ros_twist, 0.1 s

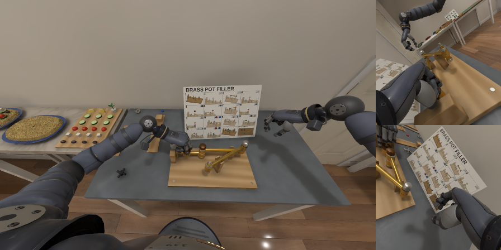R 540 -302 181, 0 0 -100, 71 70 0, 22, tips 15 29 124, 23 66 126, 7 65 125, -10 40 66, -22 39 60. L 427 69 81, -9 -33 -94, -2 94 -33, 0, tips 21 -44 80, 16 -53 126, 7 -44 74, -10 -40 66, -23 -39 60. Base. Camera 129 10 610, 67 11 -73, 16 -99 0

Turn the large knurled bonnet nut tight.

right_twist: {linear: {x: 0.000, y: 0.000, z: 0.000}, angular: {x: 0.00, y: 0.00, z: 0.00}}
right_gripper: {position: 0.022}
right_thumb: {thumb_x: 0.000, thumb_y: 0.000, thumb_z: 0.000}
right_index: {index_x: 0.000, index_y: 0.000, index_z: 0.000}
right_middle: {middle_x: 0.000, middle_y: 0.000, middle_z: 0.000}
right_ring: {ring_x: 0.000, ring_y: 0.000, ring_z: 0.000}
right_little: {little_x: 0.000, little_y: 0.000, little_z: 0.000}
left_twist: {linear: {x: 0.071, y: 0.106, z: -0.002}, angular: {x: 0.00, y: 0.00, z: 0.00}}
left_gripper: {position: 0.000}
left_thumb: {thumb_x: 0.000, thumb_y: 0.000, thumb_z: 0.000}
left_index: {index_x: -0.003, index_y: 0.027, index_z: -0.010}
left_middle: {middle_x: 0.000, middle_y: 0.000, middle_z: 0.000}
left_ring: {ring_x: 0.000, ring_y: 0.000, ring_z: 0.000}
left_little: {little_x: 0.000, little_y: 0.000, little_z: 0.000}
cmd_vel: {linear: {x: 0.000, y: 0.000}, angular: {z: 0.00}}
